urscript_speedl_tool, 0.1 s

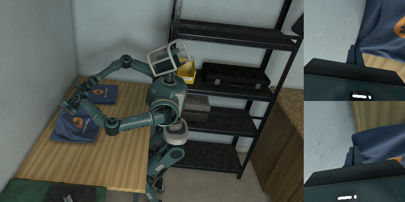R -479 1026 1515, -71 70 3, 70 71 -6, 3. L -501 1008 1293, -70 70 15, 70 71 -5, 2. Base. Camera 2025, 5 55 83, 100 -9 0

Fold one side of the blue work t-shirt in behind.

speedl(in_tool([0.002, 0.002, -0.151, -0.18, 0.01, -0.01]), a=5) # right
rq_move(251) # right
speedl(in_tool([0.018, -0.009, -0.151, -0.16, -0.03, -0.04]), a=5) # left
rq_move(255) # left
set_base([0.000, 0.000, 0.00])
